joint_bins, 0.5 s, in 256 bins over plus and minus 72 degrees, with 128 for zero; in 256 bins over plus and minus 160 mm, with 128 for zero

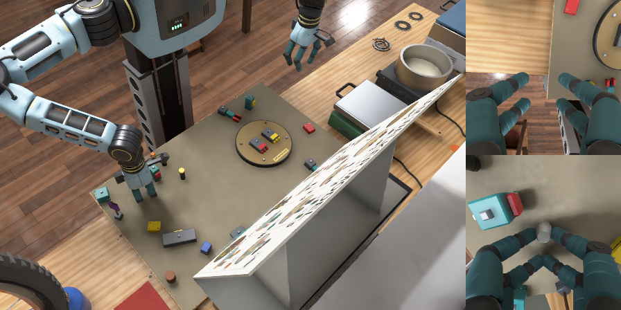R joints 93 91 -122 128 -109 67 -126, 318 -349 894, 0 0 -100, 97 -23 0, 13, tips 19 -14 130, 19 15 131, -19 5 127, -19 -5 127. L joints 108 74 -106 136 -86 87 -26, 343 237 1045, 0 0 -100, 4 -100 0, 34, tips 18 25 131, 19 -25 131, -19 -25 131, -19 25 131. Torso joints 767. Base. Camera 853 -526 1796, -42 40 -81, 67 74 2

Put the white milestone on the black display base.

134 133 138 135 137 143 126 0 128 130 126 128 124 124 128 125 126 128 130 126 128 128 128 128 128 128 128 77 128 128 128 128 128 128 128 128 128 128 128 128 128 128 128 128
